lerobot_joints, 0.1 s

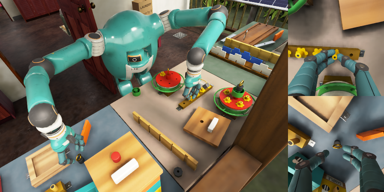R joints 107 84 -75 64 99 -91 -134, 585 -489 72, 3 0 -100, -76 65 -2, 34, tips 0 -26 146, 12 25 146, -12 25 146. L joints 127 52 -95 91 -74 78 -16, 540 90 36, -1 0 -100, 18 -98 0, 3, tips 0 10 145, 12 -10 146, -12 -10 147. Torso joints 376. Base. Camera 996 -331 654, -67 25 -70, 44 89 -10
{"right_j1.pos": 106.6, "right_j2.pos": 83.6, "right_j3.pos": -74.9, "right_j4.pos": 64.4, "right_j5.pos": 99.1, "right_j6.pos": -91.1, "right_j7.pos": -133.8, "right_grip.pos": 27, "right_thumb_x.pos": 0.0, "right_thumb_y.pos": -26.1, "right_thumb_z.pos": 145.5, "right_index_x.pos": 11.5, "right_index_y.pos": 25.1, "right_index_z.pos": 146.3, "right_middle_x.pos": -11.5, "right_middle_y.pos": 24.9, "right_middle_z.pos": 146.4, "left_j1.pos": 127.2, "left_j2.pos": 52.3, "left_j3.pos": -94.6, "left_j4.pos": 91.3, "left_j5.pos": -73.6, "left_j6.pos": 78.3, "left_j7.pos": -16.4, "left_grip.pos": 3, "left_thumb_x.pos": 0.0, "left_thumb_y.pos": 10.3, "left_thumb_z.pos": 145.3, "left_index_x.pos": 11.5, "left_index_y.pos": -9.8, "left_index_z.pos": 146.3, "left_middle_x.pos": -11.5, "left_middle_y.pos": -10.2, "left_middle_z.pos": 146.6, "t1.pos": 376.5, "forward.pos": 0.0, "left.pos": 0.0, "turn_left.pos": 0.0}

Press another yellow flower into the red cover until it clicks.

{"right_j1.pos": 106.6, "right_j2.pos": 83.6, "right_j3.pos": -74.9, "right_j4.pos": 64.4, "right_j5.pos": 99.1, "right_j6.pos": -91.1, "right_j7.pos": -133.8, "right_grip.pos": 27, "right_thumb_x.pos": 0.0, "right_thumb_y.pos": -26.1, "right_thumb_z.pos": 145.6, "right_index_x.pos": 11.5, "right_index_y.pos": 25.4, "right_index_z.pos": 146.4, "right_middle_x.pos": -11.5, "right_middle_y.pos": 25.2, "right_middle_z.pos": 146.4, "left_j1.pos": 127.6, "left_j2.pos": 52.4, "left_j3.pos": -94.3, "left_j4.pos": 91.2, "left_j5.pos": -73.3, "left_j6.pos": 78.8, "left_j7.pos": -16.5, "left_grip.pos": 0, "left_thumb_x.pos": 0.0, "left_thumb_y.pos": 1.9, "left_thumb_z.pos": 141.9, "left_index_x.pos": 11.5, "left_index_y.pos": -4.1, "left_index_z.pos": 144.2, "left_middle_x.pos": -11.5, "left_middle_y.pos": -3.7, "left_middle_z.pos": 144.3, "t1.pos": 376.5, "forward.pos": 0.0, "left.pos": 0.0, "turn_left.pos": 0.0}
